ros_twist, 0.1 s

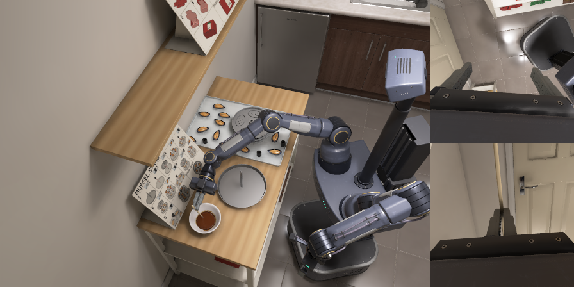R 771 41 193, 49 85 -21, -87 50 0, 5. L 377 343 181, 6 -6 -100, -70 -71 0, 110. Base. Camera 664 682 1503, -2 -59 -81, -98 16 -10

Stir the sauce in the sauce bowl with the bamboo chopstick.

right_twist: {linear: {x: 0.015, y: 0.127, z: -0.001}, angular: {x: 0.00, y: 0.00, z: 0.00}}
right_gripper: {position: 0.000}
left_twist: {linear: {x: 0.001, y: 0.004, z: -0.001}, angular: {x: 0.00, y: 0.00, z: 0.00}}
left_gripper: {position: 0.110}
cmd_vel: {linear: {x: 0.000, y: 0.000}, angular: {z: 0.00}}
